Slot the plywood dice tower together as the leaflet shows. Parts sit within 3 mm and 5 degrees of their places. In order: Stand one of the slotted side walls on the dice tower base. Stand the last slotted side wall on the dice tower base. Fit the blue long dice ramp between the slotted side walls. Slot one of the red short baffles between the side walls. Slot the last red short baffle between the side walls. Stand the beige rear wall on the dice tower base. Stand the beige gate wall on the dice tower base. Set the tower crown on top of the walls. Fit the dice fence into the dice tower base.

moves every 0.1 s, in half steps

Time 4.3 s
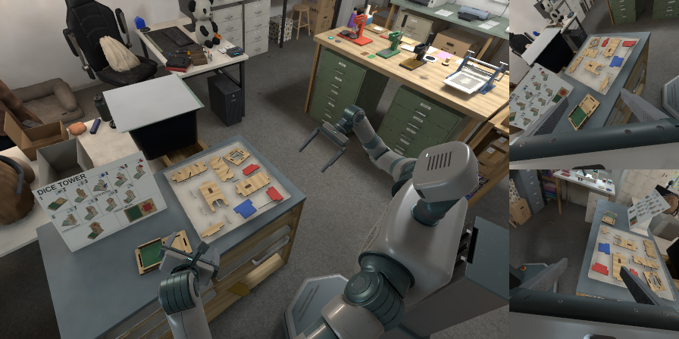C549 R568716452435563457438489578128e667737481 L460699345492567574592534479128e495715245

R502498499 L502498499
R505496509502502499500
R507492523507504496500
R515484551513508491500
R520474579521514485500
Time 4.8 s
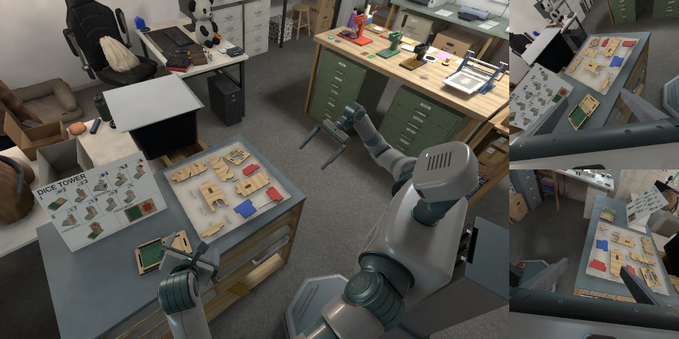C549 R569714457436567462440487579128e668734483 L460699345492567574592534479128e495715246

R527466605528518479500e525394554
R528458621531522477500e532374558
R531456628533522477500e542360553
R531454628533524477500e531370543
R528460612530520480500e523392531
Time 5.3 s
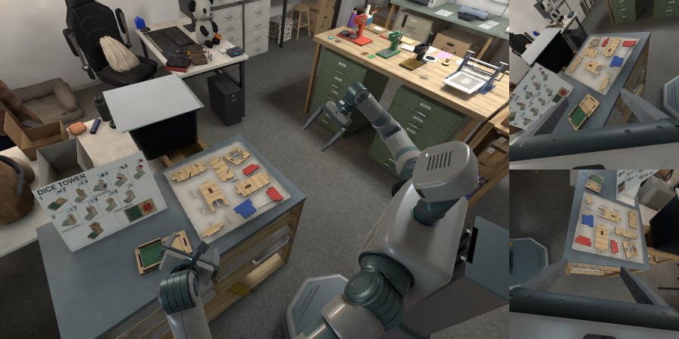C549 R574707481445582487448479583128e674710494 L460699346492567574592534479128e495715245

R524468587523516484500e517416520
R516480557515510490500e513444512
hold
R506494512
hold
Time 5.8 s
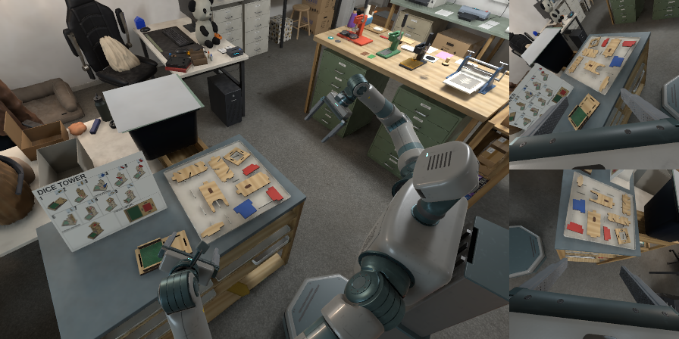C549 R576703491449586497452475584128e677699496 L460699346492567574592534479128e495715245

hold
hold
hold
hold
R503498496
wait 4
B501499495
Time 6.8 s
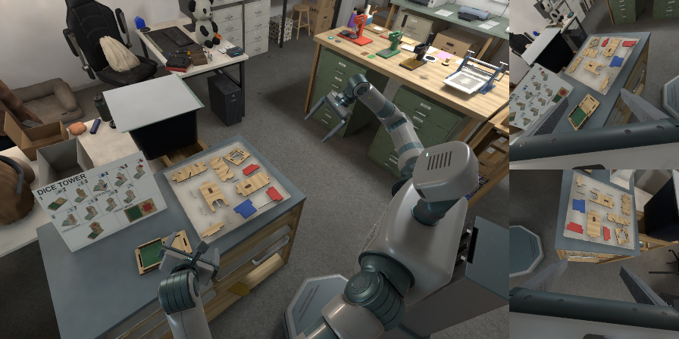C549 R577703491449586497452475584128e677698496 L460699346492567574592534479128e495715245

B504499486
B506498477
B508497469
B511495460
R504498500 B513494452
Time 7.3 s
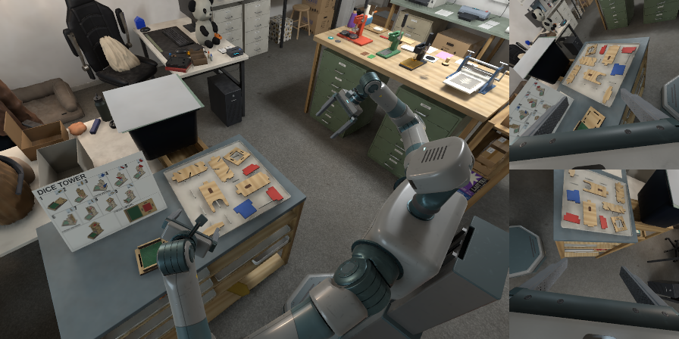C549 R592703500449586503462475589128e690699494 L459699369501567574588534468128e484715263

B514494445
B515493439
B517492433
B518492428
B519491425
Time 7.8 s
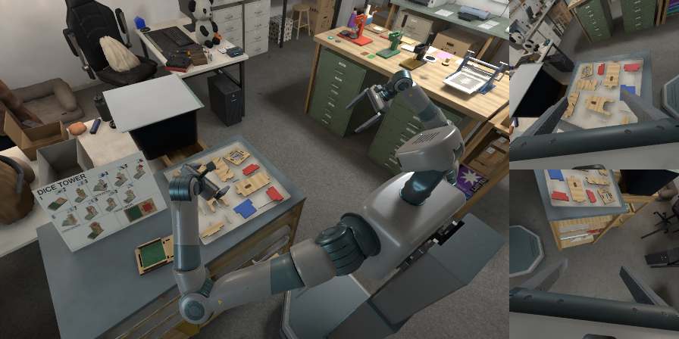C549 R630703513451586515485475596128e722698483 L469699420519567572578534447128e467715308

B520491422
B521491420
B521491419
B520490420
B520490422
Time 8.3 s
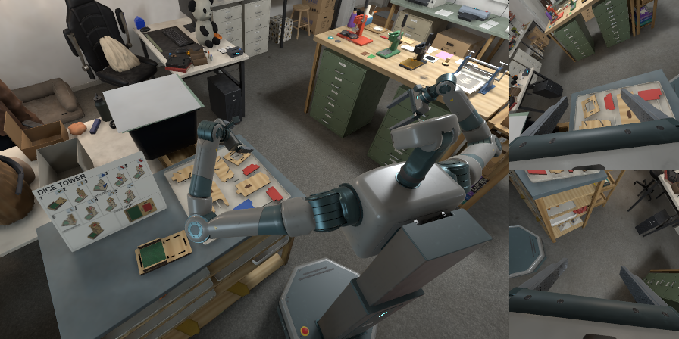C549 R678703516458586529515475596128e757698460 L496699475540567562558534426128e461715369

B520491424
B519492427
B517492432
B516493438
B514494444
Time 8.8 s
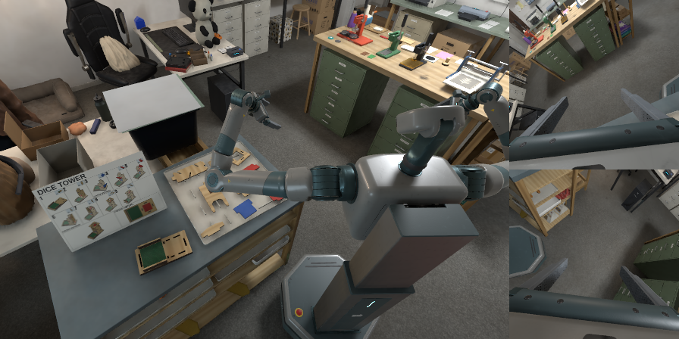C549 R719703506467586539539475588128e781698431 L533699515555567550537534414128e471715423

B512494451
B511495458
B509497466
B506498475
B504498485
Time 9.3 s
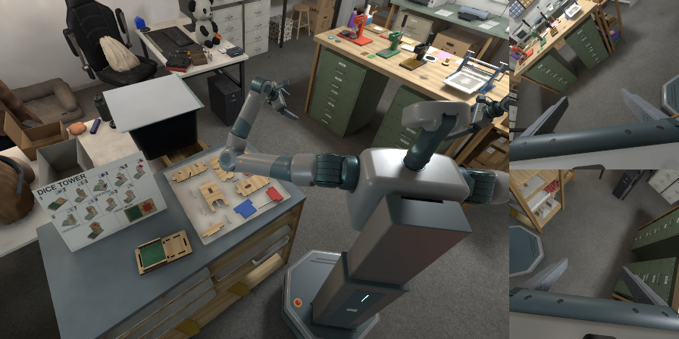C549 R738703497473586543551475582128e790698412 L555699530561567542525534409128e483715451

B502499493
hold
hold
hold
hold
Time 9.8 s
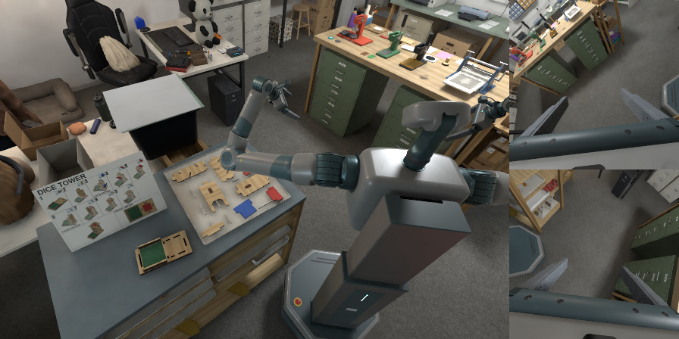C549 R739703497473586543551475582128e791698411 L556699531561567542525534409128e484715453

hold
hold
hold
L487504493497496499463
L473514487493490499500
L450528476486480498500
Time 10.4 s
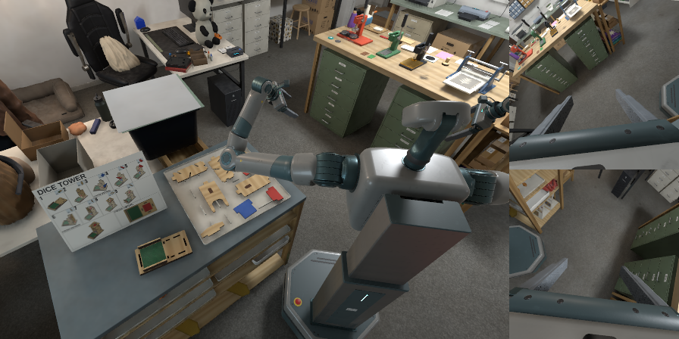C549 R739703497473586543551475582128e791698411 L554700530560568542527533409092e483715451

L431538466481472498500
L417546459477466498500
L409552459472464498500e475512429
L405554459470462498500
L406556460470460498500
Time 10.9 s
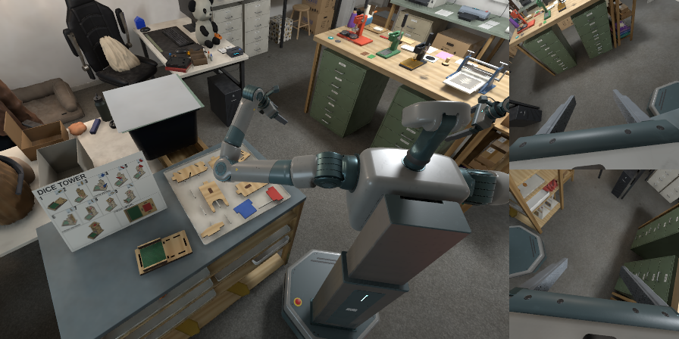C549 R739703497473586543551475582128e791698411 L538709523552573543547518413091e478717437

L406556460470460498500
L409556461470460499500
L410554460470460499500e481496440
L410554460470460499500e479488441
L410554460468460498500e478480444
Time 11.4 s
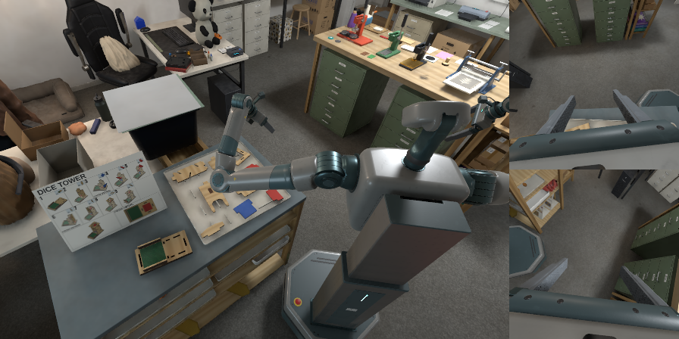C549 R739703497473586543551475582128e791699411 L520721516542581541570500428091e475720425

L412554459470460498500e480478443
L413552461470460498500e484480450
L414552458470460499500e484478450
L414552458470460499500e485478454
L416552458470460499500e486476460
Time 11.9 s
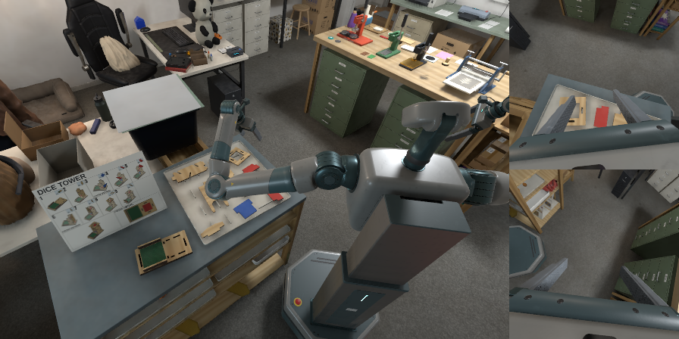C549 R739703497473586543551475582128e791699411 L502732508534588533586485452091e472717414

L418550458470460499500e485470461
L421550459470460499500e486470469
L424550460470460499500e489476474
L426548459470460498500e493482481
L427548458470460498500e490472480
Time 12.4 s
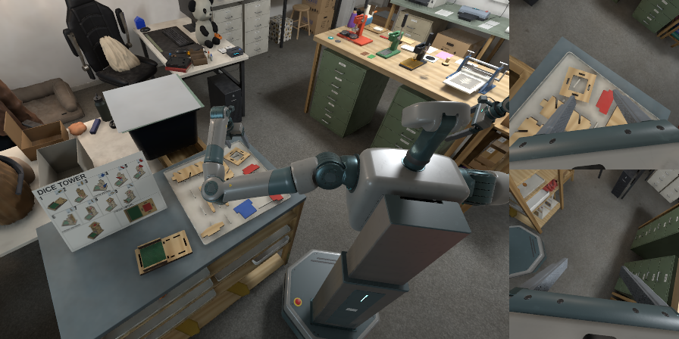C549 R739703497473586543551475582128e791699411 L486742501527593523595477481091e470713407

L430546459470460499500e488466481
L433546460470460499500
L438544462470460499500
L443542464470460499500
L449540465470460499500
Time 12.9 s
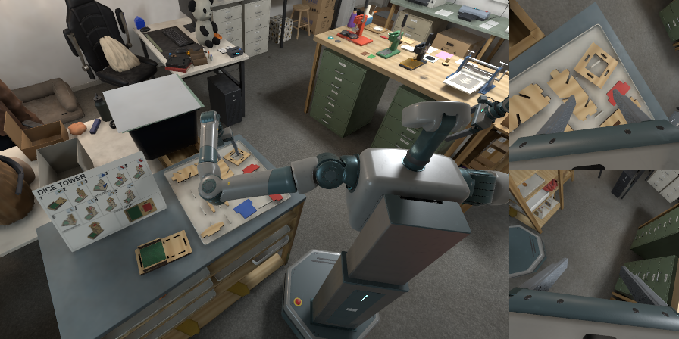C549 R739703497473586543551475582128e791699411 L473752493525596510596474514091e468708405

L456538466470460499500
L464536469470460499500
L473532473472460498500
L480526479474462497500
L487520484479470497500
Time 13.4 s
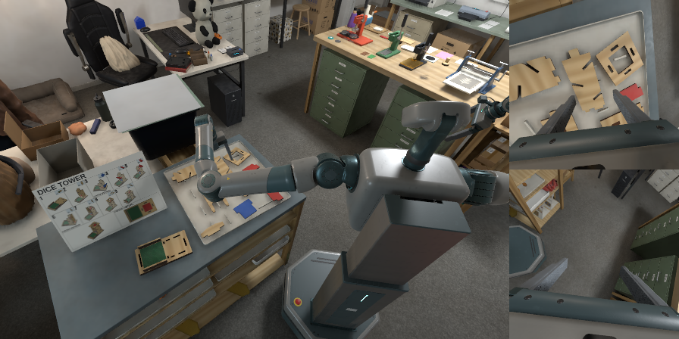C549 R739703497473586543551475582128e791699411 L465759488525597497587478544091e467705407

L493514490484478499500
hold
L500502496
L500500496498498501500
hold
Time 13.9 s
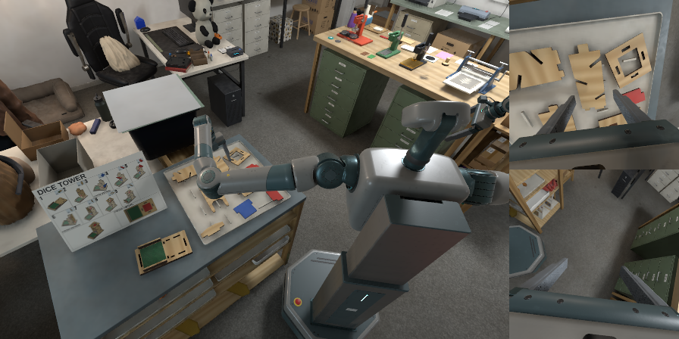C549 R739703497473586543551475582128e791699411 L464761487526596493582482554091e467703409

L501498497
hold
L502500499
L503504496
L503508496
L504510494
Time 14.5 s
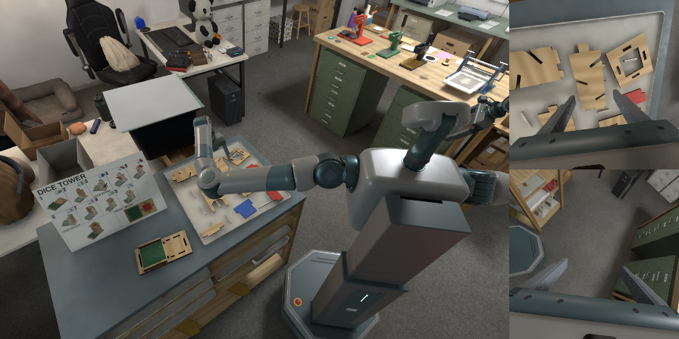C549 R739703497473586543551475582128e791699411 L464763486526596493582482554091e467703409

L504510494
L504512494
L504512494
L504512494499500498500
L504510494
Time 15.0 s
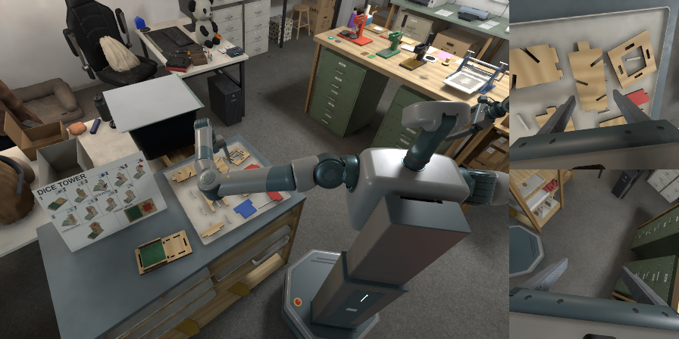C549 R739703497473586543551475582128e791699411 L465765485526596492582482554091e467704408

L504510494
L504512494
L504512494
L502512495500498500500
L502512495
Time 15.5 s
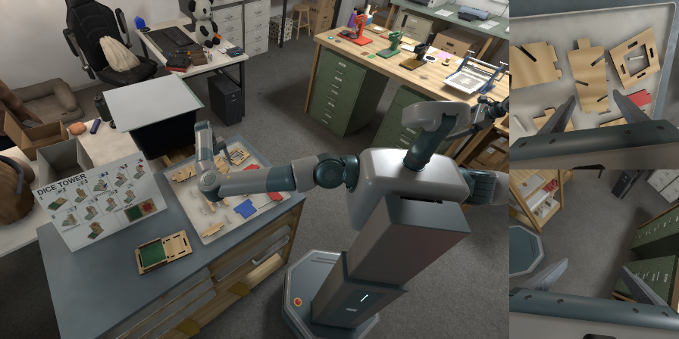C549 R739703497473586543551475582128e791699411 L465768485527596492582482555091e467705407

L503512496
L503512496
L501512497
L501512497
L501510497
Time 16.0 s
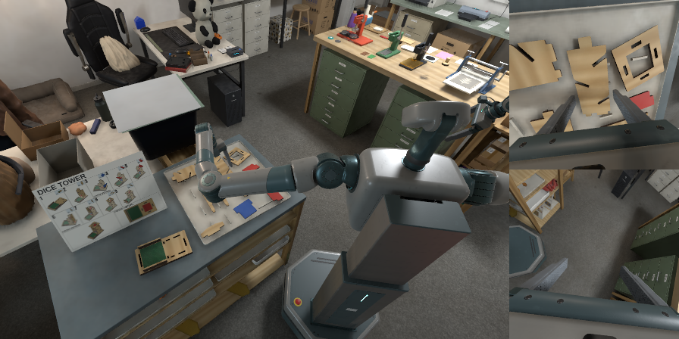C549 R739703497473586543551475582128e791699411 L466771485527596492581482555091e467706407

hold
hold
L501500497500500500460
L501500497500500500460
L501500497500500500460
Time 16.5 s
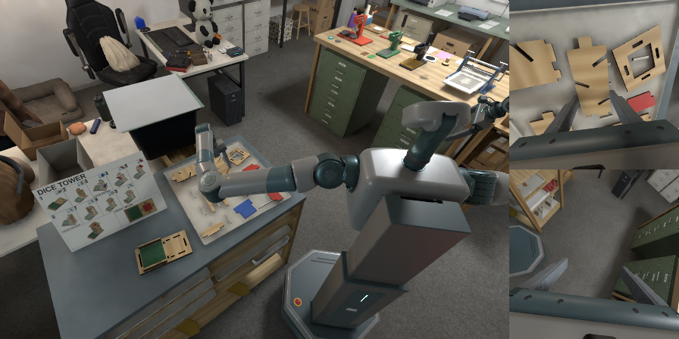C549 R739703497473586543551475582128e791699411 L466772484527596492581482555075e467706407

L501498497500500500490
L502498499500500500490
L502498499500500500490
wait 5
L501498497
hold
L503498496
hold
hold
hold
hold
L501488497
L500474496
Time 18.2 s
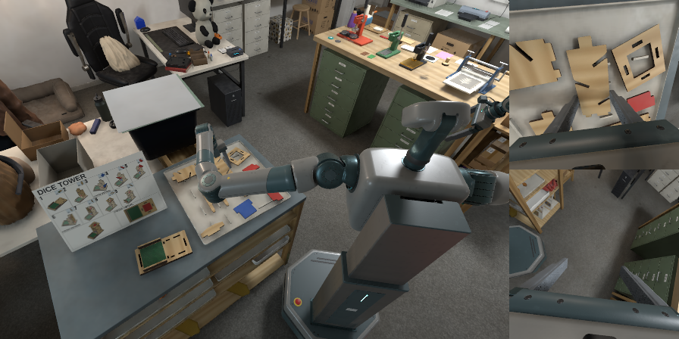C549 R739703497473586543551475582128e791699411 L466771484527596492581482555075e467706407

L496450493504500503500
L493432486507500505500e496488475
L482418469515500512500e500498446
L469414448522502518500e505506417
L455420424530502523500e515522387
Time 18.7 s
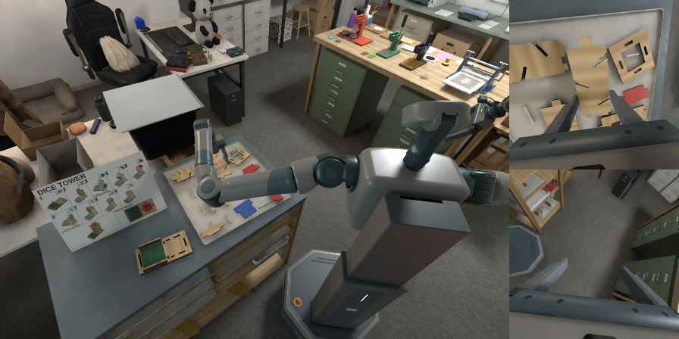C549 R738703497473586543551475582128e791698411 L463759481521598499582482554075e468706399

L442432404533500526500e527536372
L432448389534500528500e541552365
L429460381531500527500
L428470375529500526500
L427478373529498526500
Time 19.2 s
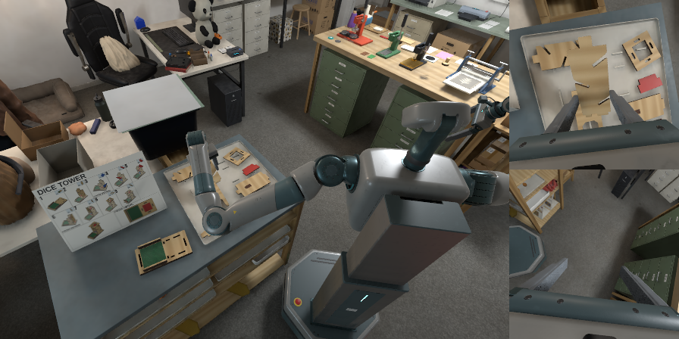C549 R739703497473586543551475582128e791699411 L452749463506598520585485550075e476716372

L429482373528498524500
L430484372528500524500
L429484370527500522500
L432484371527500522500e580552423
L434484370527498522500e579552435
